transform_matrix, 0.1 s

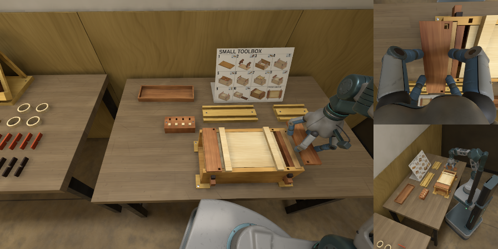R 484 -109 987, 0 -1 -100, 39 92 0, 81, tips 0 -50 157, 50 0 157, 0 50 157, -50 0 157. Base. Head 22 54. Camera 8 190 1544, 54 22 -81, 37 -93 0
matrix: -0.922 0.386 0.004 0.484 0.386 0.922 -0.007 -0.109 -0.006 -0.005 -1.000 0.987; gripper: 0.081; thumb: 0.000 -0.050 0.157; index: 0.050 0.000 0.157; middle: 0.000 0.050 0.157; ring: -0.050 0.000 0.157
base: 0.000 0.000 0.000
head: 0.383 0.943

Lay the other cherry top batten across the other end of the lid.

matrix: -0.927 0.376 -0.003 0.461 0.376 0.927 0.000 -0.077 0.003 -0.001 -1.000 0.992; gripper: 0.065; thumb: 0.000 -0.032 0.153; index: 0.022 0.000 0.149; middle: 0.000 0.021 0.149; ring: -0.021 0.000 0.149
